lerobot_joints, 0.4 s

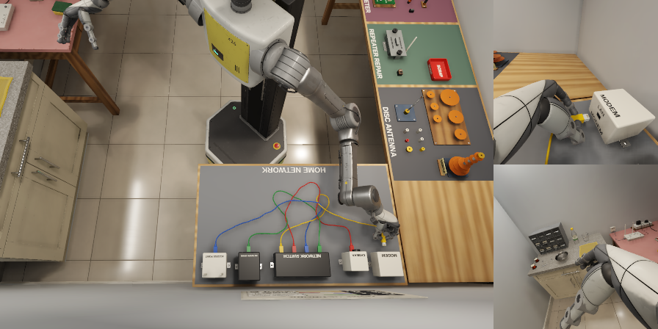R joints -35 109 60 134 -112 70 -40, 491 -337 436, 65 42 -63, 48 -87 -8, 104, tips 9 -10 133, 25 112 135, 7 113 135, -11 113 131. L joints -31 32 40 93 -1 -64 123, 125 887 36, 45 45 -77, 72 -69 2, 1, tips 18 -38 122, 19 -63 123, 7 -48 68, -11 -47 60. Torso joints 732. Base. Camera 614 567 1277, -25 -22 -94, -71 71 2
{"right_j1.pos": -35.5, "right_j2.pos": 108.9, "right_j3.pos": 60.0, "right_j4.pos": 134.3, "right_j5.pos": -112.5, "right_j6.pos": 69.8, "right_j7.pos": -40.3, "right_grip.pos": 100, "right_thumb_x.pos": 8.8, "right_thumb_y.pos": -9.9, "right_thumb_z.pos": 133.1, "right_index_x.pos": 24.9, "right_index_y.pos": 112.2, "right_index_z.pos": 134.9, "right_middle_x.pos": 6.5, "right_middle_y.pos": 112.7, "right_middle_z.pos": 135.3, "right_ring_x.pos": -11.4, "right_ring_y.pos": 113.1, "right_ring_z.pos": 131.3, "left_j1.pos": -31.1, "left_j2.pos": 32.3, "left_j3.pos": 40.0, "left_j4.pos": 93.3, "left_j5.pos": -1.5, "left_j6.pos": -63.5, "left_j7.pos": 122.6, "left_grip.pos": 1, "left_thumb_x.pos": 17.6, "left_thumb_y.pos": -38.1, "left_thumb_z.pos": 122.2, "left_index_x.pos": 18.8, "left_index_y.pos": -62.8, "left_index_z.pos": 123.4, "left_middle_x.pos": 7.3, "left_middle_y.pos": -48.4, "left_middle_z.pos": 67.8, "left_ring_x.pos": -11.1, "left_ring_y.pos": -46.7, "left_ring_z.pos": 60.0, "t1.pos": 731.7, "forward.pos": 0.0, "left.pos": 0.0, "turn_left.pos": 0.0}

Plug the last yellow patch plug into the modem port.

{"right_j1.pos": -35.5, "right_j2.pos": 108.9, "right_j3.pos": 60.0, "right_j4.pos": 134.3, "right_j5.pos": -112.5, "right_j6.pos": 69.8, "right_j7.pos": -40.3, "right_grip.pos": 100, "right_thumb_x.pos": 8.8, "right_thumb_y.pos": -9.9, "right_thumb_z.pos": 133.1, "right_index_x.pos": 24.9, "right_index_y.pos": 112.2, "right_index_z.pos": 134.9, "right_middle_x.pos": 6.5, "right_middle_y.pos": 112.7, "right_middle_z.pos": 135.4, "right_ring_x.pos": -11.4, "right_ring_y.pos": 113.1, "right_ring_z.pos": 131.4, "left_j1.pos": -30.9, "left_j2.pos": 32.4, "left_j3.pos": 39.9, "left_j4.pos": 92.8, "left_j5.pos": -1.7, "left_j6.pos": -63.4, "left_j7.pos": 122.6, "left_grip.pos": 0, "left_thumb_x.pos": 18.5, "left_thumb_y.pos": -49.8, "left_thumb_z.pos": 117.7, "left_index_x.pos": 20.7, "left_index_y.pos": -51.4, "left_index_z.pos": 118.0, "left_middle_x.pos": 7.3, "left_middle_y.pos": -48.4, "left_middle_z.pos": 67.7, "left_ring_x.pos": -11.1, "left_ring_y.pos": -46.8, "left_ring_z.pos": 60.0, "t1.pos": 731.6, "forward.pos": 0.0, "left.pos": 0.0, "turn_left.pos": 0.0}
